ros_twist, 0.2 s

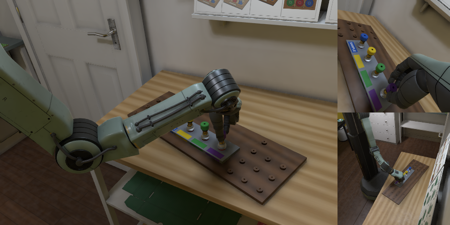R 633 -109 890, 0 0 -100, 79 61 0, 19, tips 19 37 148, 31 75 150, 8 75 149, -14 50 72. Base. Camera 142 -632 1473, 43 70 -57, 80 -58 -12

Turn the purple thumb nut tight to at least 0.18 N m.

twist: {linear: {x: -0.004, y: 0.004, z: 0.000}, angular: {x: -0.02, y: 0.02, z: -1.42}}
gripper: {position: 0.004}
thumb: {thumb_x: 0.000, thumb_y: 0.000, thumb_z: 0.000}
index: {index_x: 0.000, index_y: 0.000, index_z: 0.000}
middle: {middle_x: 0.000, middle_y: 0.000, middle_z: 0.000}
ring: {ring_x: 0.000, ring_y: 0.004, ring_z: -0.015}
cmd_vel: {linear: {x: 0.000, y: 0.000}, angular: {z: 0.00}}
